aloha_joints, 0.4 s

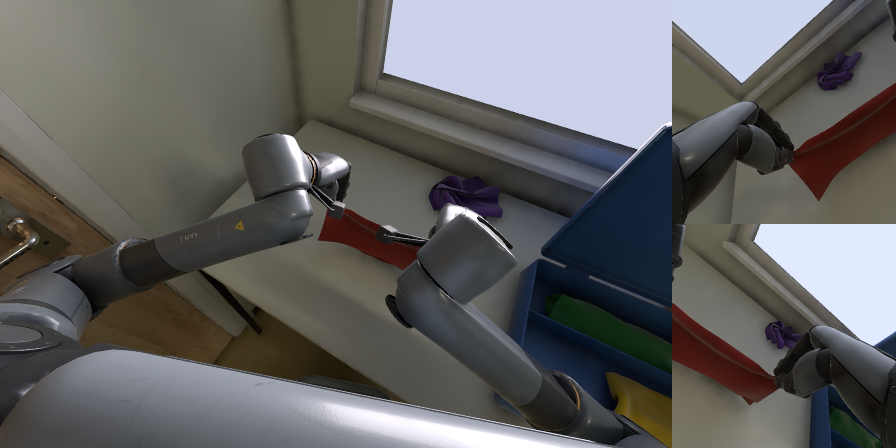R joints 9 30 -50 144 -17 -113 68, 400 -122 949, 9 -3 -100, 94 -34 9, 0, tips 16 38 124, 24 51 125, 6 51 125, -13 47 121. L joints 22 47 -43 138 20 -81 48, 474 77 950, 8 -3 -100, -93 34 -9, 0, tips 17 -39 123, 24 -51 124, 6 -49 124, -13 -48 121. Torso joints 653. Base. Head 10 56. Camera 120 12 1395, 55 10 -83, 17 -99 0
[0.376, 0.818, -0.747, 2.414, 0.356, -1.415, 0.846, 0.00, 0.017, -0.039, 0.123, 0.024, -0.051, 0.124, 0.006, -0.049, 0.124, -0.013, -0.048, 0.121, 0.149, 0.517, -0.870, 2.505, -0.297, -1.976, 1.194, 0.00, 0.016, 0.038, 0.124, 0.024, 0.051, 0.125, 0.006, 0.051, 0.125, -0.013, 0.047, 0.121, 0.653, 0.000, 0.000, 0.000, 0.173, 0.978]

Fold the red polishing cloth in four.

[0.387, 0.802, -0.766, 2.368, 0.365, -1.407, 0.838, 0.00, 0.020, -0.064, 0.112, 0.023, -0.037, 0.118, 0.006, -0.041, 0.120, -0.013, -0.048, 0.121, 0.088, 0.461, -0.833, 2.460, -0.334, -1.921, 1.138, 0.00, 0.020, 0.065, 0.111, 0.023, 0.034, 0.118, 0.006, 0.043, 0.121, -0.013, 0.047, 0.121, 0.652, 0.000, 0.000, 0.000, 0.172, 0.978]
